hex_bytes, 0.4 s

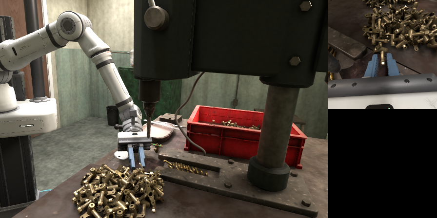R -65 347 613, 23 46 -86, -96 -3 -27, 19. Camera 364, 1 26 97, 100 -5 0

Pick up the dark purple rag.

7F180683C800800800D39
